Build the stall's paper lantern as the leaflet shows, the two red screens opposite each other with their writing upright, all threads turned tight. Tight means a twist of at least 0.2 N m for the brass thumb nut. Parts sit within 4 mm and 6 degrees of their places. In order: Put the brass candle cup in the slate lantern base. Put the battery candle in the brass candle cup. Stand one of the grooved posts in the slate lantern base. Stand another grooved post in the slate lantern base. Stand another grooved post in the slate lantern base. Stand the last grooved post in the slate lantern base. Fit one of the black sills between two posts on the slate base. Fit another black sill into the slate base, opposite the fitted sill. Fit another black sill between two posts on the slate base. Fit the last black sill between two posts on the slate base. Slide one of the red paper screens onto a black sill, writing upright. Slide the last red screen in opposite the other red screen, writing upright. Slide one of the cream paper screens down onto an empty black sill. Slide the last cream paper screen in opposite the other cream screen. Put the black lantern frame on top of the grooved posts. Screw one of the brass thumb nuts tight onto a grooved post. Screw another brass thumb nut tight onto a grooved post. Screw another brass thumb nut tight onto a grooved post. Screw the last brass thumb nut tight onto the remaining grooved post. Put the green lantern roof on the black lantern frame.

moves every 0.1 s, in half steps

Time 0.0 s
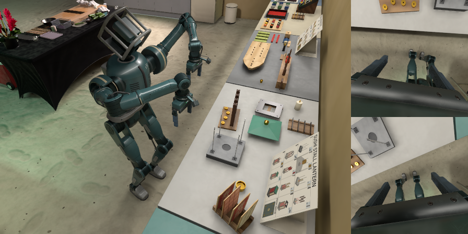C541 R501692466500600499442500418110e431649443 L521695558501600500443500418110e512631632

hold
R500494500 L500494500
R500482500e500482500 L500482500e500482500
R500464500e500464500 L500464500e500464500
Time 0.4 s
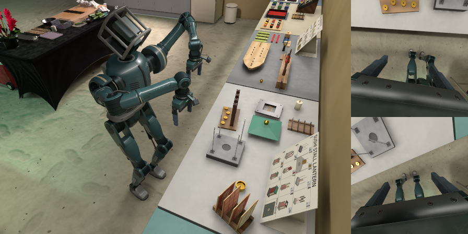C541 R501689466500600499442500418110e431648443 L521692558501600500443500418110e512629632

R500452500e500454500 L500452500e500454500
R500448500e500454502 L500448500e498454500
R500452500e500456502 L500452500e498456500
R500458500e500458500 L500458500e500458500
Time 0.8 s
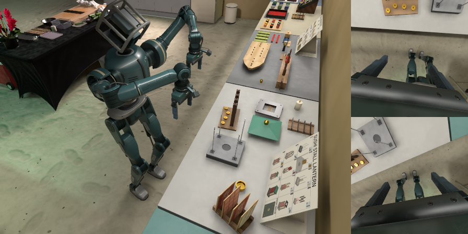C541 R501678466500600499442500418110e431638443 L521682558501600500443500418110e512620632

R500458500e500458500 L500460500e500458500
R500464500e500460498 L500464500e502460500
R500480500e498470498 L500480500e504468499
Re498488498
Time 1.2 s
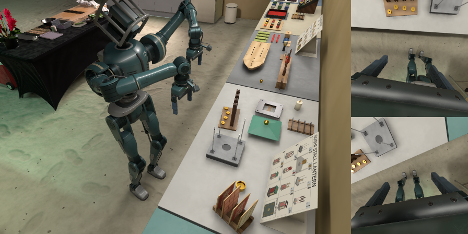C541 R501672466500600499442500418110e431630443 L521676558501600500443500418110e512611632

L500500500
R500500500
hold
hold
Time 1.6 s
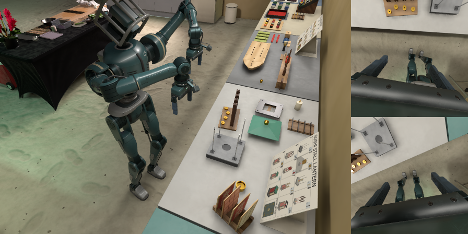C541 R501672466500600499442500418110e431630443 L521676558501600500443500418110e512611632

hold
L504500503
L507498505500498500500
L510496510498494498500
L514494515498492498500e489496514
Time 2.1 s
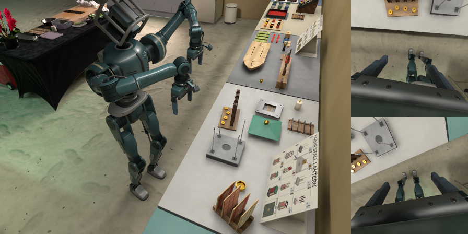C541 R501672466500600499442500418110e431630443 L522675558501600500444500417110e512612634

L517492519498492498500e485494517
L520490524499490496500e484498521
L523492529499488496500e483504525
L526492533496486497500e478504529
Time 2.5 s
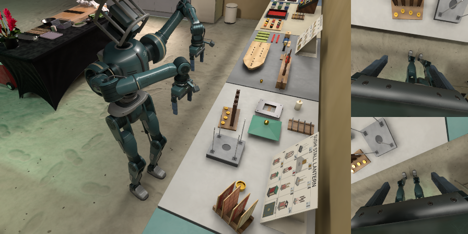C541 R501672466500600499442500418110e431629443 L527673564504600498451500413110e509612638

L528490536496484497500e478506531
L527490540497484495500e478508532
L527492544496484497500e475512536
L528492546494482497500e475516538
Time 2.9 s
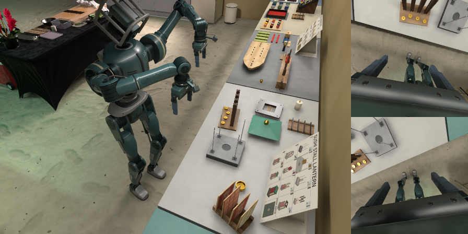C541 R501672466500600499442500418110e431630443 L533672572506600496462498408110e504614646

L528494548492482499500e474520540
L525496549492482499500e474522540
L523502549492482501500e477528538
L520506548491482502500e477532536
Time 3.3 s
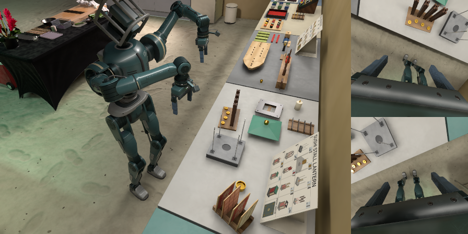C541 R501672466500600499442500418110e431629443 L538671583508599490474493404110e498619655

L518510546491482504500e479536535
L516512544489484504500e482540533
L515518539489486504500e486544532
L512522533489488506500e491546527
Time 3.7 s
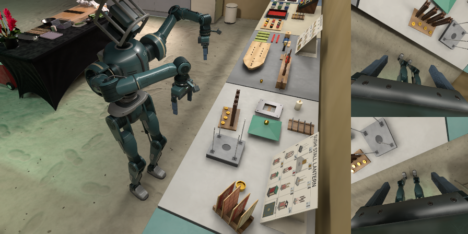C541 R501672466500600499442500418110e431629443 L542674592506598483486484402110e494628662

L509526526491490506500e496552524
L509530520490494508500e498552520
L506532511488496508500e503554515
L507532505490498508500e508552510
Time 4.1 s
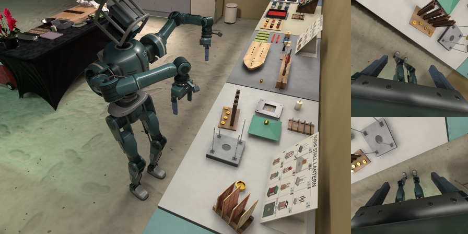C541 R501672466500600499442500418110e431630443 L544679597502597476493476403110e494639666

L505532497492500509500e513548505
L504534491492502509500e518548499
L505532483493504507500e521544496
L504530478495508505500e526538491
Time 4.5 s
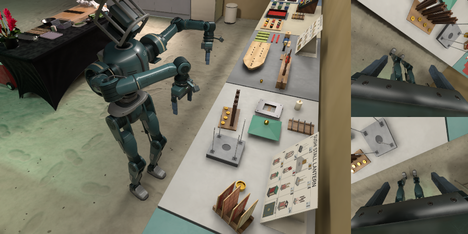C541 R501672466500600499442500418110e431630443 L545687595496595469494469405110e497649666

L503526474497510506500e531536487
L503524472499510504500e533528484
L503522472501510504500e532520481
L503518472504512503500e532514480
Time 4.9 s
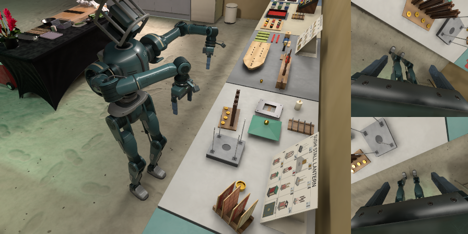C541 R501672466500600499442500418110e431630443 L545692589490594468488467406110e504655663

L505514470504512501500
L505510472506512499500
L506508477507510497500e529504475
Re500496500 L508504479509510496500e524488478
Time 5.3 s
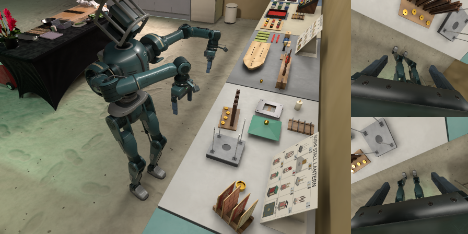C541 R501672466500600499442500418110e431629443 L546695584487595473481471406110e511657658

Re500498502 L507502483509510496500e522480480
L511498486511510494500e522480478
L512494488514510492500e521474475
L512492492514508492500e518474479
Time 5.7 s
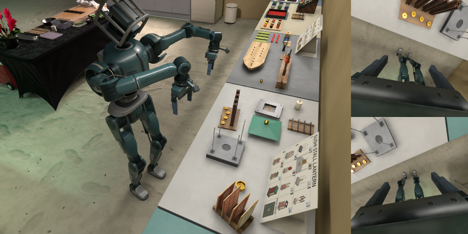C541 R501672466500600499442500418110e431629443 L549695580489598481472479406110e515653653

L511496498511506494500e513478482
L512494500511506494500e511474484
L512492502511504494500e508476487
L512490502512502492500e506476489
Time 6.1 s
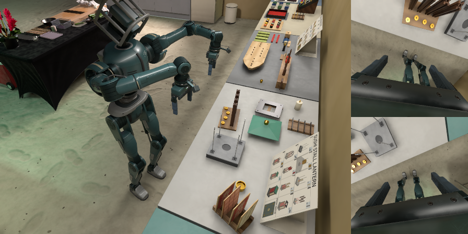C541 R501672466500600499442500418110e431629443 L551693580493599490468488406110e517648650

L511492504509502494500e504478491
L509492506507502493500e501482494
L509492506507502495500e501486496
L507492505507500495500e503488492
